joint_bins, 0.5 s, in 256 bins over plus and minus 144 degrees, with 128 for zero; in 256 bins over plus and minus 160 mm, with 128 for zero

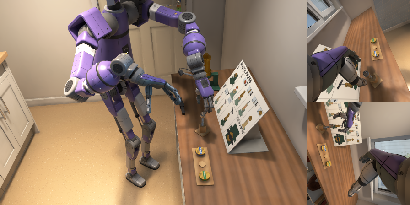R joints 43 54 -7 106 -122 71 129, 537 -370 371, 57 -40 -72, 57 82 0, 96, tips 15 -12 123, 21 106 124, 4 106 125, -13 107 122. L joints 90 9 -101 67 63 -44 38, 567 -79 176, -1 0 -100, -84 54 1, 63, tips 15 -8 125, 24 -86 125, 7 -86 125, -10 -40 66. Torso joints 530. Base. Camera 1013 -1019 1014, -49 62 -61, 82 56 -9

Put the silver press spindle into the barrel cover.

128 128 128 128 128 128 128 255 128 128 128 128 128 128 128 128 128 128 128 128 127 128 128 128 127 129 128 168 128 128 128 128 128 128 128 128 128 128 128 128 128 128 128 128
